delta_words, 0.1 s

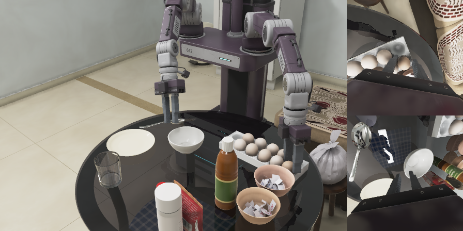R -38 627 1068, 1 86 -51, 77 -33 -55, 28. L 339 674 841, 2 99 -17, 15 -17 -97, 48. Camera 1239, -2 49 87, 100 5 0

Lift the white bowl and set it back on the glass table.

R down 5 near 3 L right 0 tipaway 0 close 3
